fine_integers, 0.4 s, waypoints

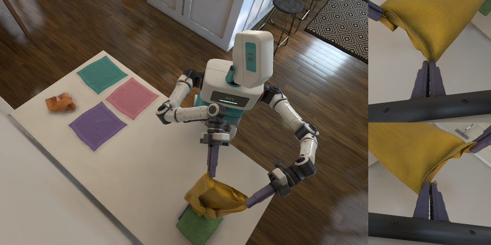R 630 -65 1247, 91 11 -41, 28 56 78, 4. L 714 94 1245, 62 -71 -35, 21 57 -79, 3. Base. Camera 905 -203 2128, -48 -1 -88, -19 98 9
63027,-6539,124652,9053,18623,7305,396,71367,9377,124491,-1701,21261,-11927,274,0,0,0

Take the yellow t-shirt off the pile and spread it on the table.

61790,-5891,129745,9048,18324,6561,170,70091,9891,129665,-1688,21058,-11598,72,2,0,-1
